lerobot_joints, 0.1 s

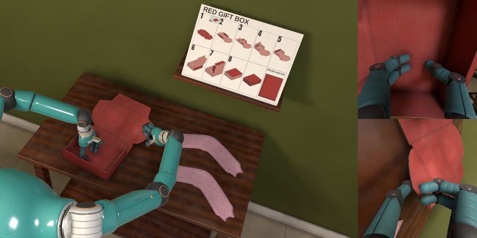R joints 70 43 -28 51 94 -64 -63, 696 -202 36, 33 66 -67, 31 60 74, 0, tips 0 -1 146, 12 11 108, -12 12 108. L joints 107 34 -92 84 92 -66 64, 509 -8 20, 1 -8 -100, -99 14 -2, 30, tips 0 24 145, 12 -23 146, -12 -22 146. Torso joints 419. Base. Camera -387 -546 1455, 66 12 -74, 32 -94 13
{"right_j1.pos": 69.8, "right_j2.pos": 42.9, "right_j3.pos": -27.8, "right_j4.pos": 51.0, "right_j5.pos": 94.4, "right_j6.pos": -64.0, "right_j7.pos": -63.2, "right_grip.pos": 0, "right_thumb_x.pos": 0.0, "right_thumb_y.pos": -1.2, "right_thumb_z.pos": 146.1, "right_index_x.pos": 11.5, "right_index_y.pos": 11.3, "right_index_z.pos": 107.9, "right_middle_x.pos": -11.5, "right_middle_y.pos": 11.5, "right_middle_z.pos": 107.9, "left_j1.pos": 106.9, "left_j2.pos": 34.1, "left_j3.pos": -92.5, "left_j4.pos": 83.9, "left_j5.pos": 92.5, "left_j6.pos": -66.0, "left_j7.pos": 64.3, "left_grip.pos": 23, "left_thumb_x.pos": 0.0, "left_thumb_y.pos": 24.2, "left_thumb_z.pos": 145.0, "left_index_x.pos": 11.5, "left_index_y.pos": -22.8, "left_index_z.pos": 146.4, "left_middle_x.pos": -11.5, "left_middle_y.pos": -22.1, "left_middle_z.pos": 146.0, "t1.pos": 418.9, "forward.pos": 0.0, "left.pos": 0.0, "turn_left.pos": 0.0}

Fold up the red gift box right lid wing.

{"right_j1.pos": 70.2, "right_j2.pos": 43.0, "right_j3.pos": -27.7, "right_j4.pos": 51.0, "right_j5.pos": 94.5, "right_j6.pos": -64.1, "right_j7.pos": -63.1, "right_grip.pos": 0, "right_thumb_x.pos": 0.0, "right_thumb_y.pos": 2.5, "right_thumb_z.pos": 144.4, "right_index_x.pos": 11.5, "right_index_y.pos": 12.0, "right_index_z.pos": 108.1, "right_middle_x.pos": -11.5, "right_middle_y.pos": 12.2, "right_middle_z.pos": 108.1, "left_j1.pos": 106.3, "left_j2.pos": 33.9, "left_j3.pos": -93.6, "left_j4.pos": 84.9, "left_j5.pos": 90.2, "left_j6.pos": -64.4, "left_j7.pos": 66.0, "left_grip.pos": 14, "left_thumb_x.pos": 0.0, "left_thumb_y.pos": 16.2, "left_thumb_z.pos": 142.5, "left_index_x.pos": 11.5, "left_index_y.pos": -15.7, "left_index_z.pos": 144.4, "left_middle_x.pos": -11.5, "left_middle_y.pos": -16.1, "left_middle_z.pos": 144.4, "t1.pos": 417.9, "forward.pos": 0.1, "left.pos": 0.0, "turn_left.pos": 0.0}
